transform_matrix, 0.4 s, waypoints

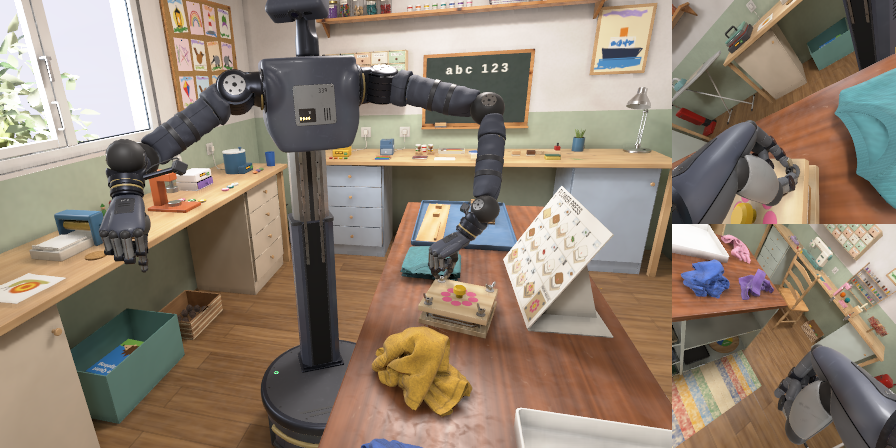R 578 -445 294, 0 -1 -100, 100 0 0, 0, tips 21 44 80, 17 48 125, 6 43 74, -10 40 66, -22 39 60. L 409 282 75, 1 0 -100, 19 98 0, 2, tips 17 -34 124, 16 -59 124, 6 -44 71, -10 -40 63, -21 -40 56. Base. Camera 1393 -238 629, -92 21 -34, 23 97 -5
right matrix: 0.000 1.000 0.000 0.578 1.000 0.000 -0.006 -0.445 -0.006 0.000 -1.000 0.294; gripper: 0.000; thumb: 0.021 0.044 0.080; index: 0.017 0.048 0.125; middle: 0.006 0.043 0.074; ring: -0.010 0.040 0.066; little: -0.022 0.039 0.060
left matrix: -0.981 0.192 0.009 0.409 0.192 0.981 -0.004 0.282 -0.010 -0.002 -1.000 0.075; gripper: 0.002; thumb: 0.017 -0.034 0.124; index: 0.016 -0.059 0.124; middle: 0.006 -0.044 0.071; ring: -0.010 -0.040 0.063; little: -0.021 -0.040 0.056
base: 0.000 0.000 0.000

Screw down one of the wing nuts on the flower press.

right matrix: 0.000 1.000 -0.001 0.578 1.000 0.000 -0.006 -0.445 -0.006 -0.001 -1.000 0.294; middle: 0.006 0.044 0.074; ring: -0.010 0.040 0.067
left matrix: -0.692 0.722 -0.003 0.409 0.722 0.692 0.000 0.281 0.002 -0.002 -1.000 0.076; gripper: 0.000; thumb: 0.015 -0.036 0.124; index: 0.016 -0.057 0.124; middle: 0.007 -0.044 0.067; ring: -0.010 -0.040 0.060; little: -0.021 -0.040 0.054
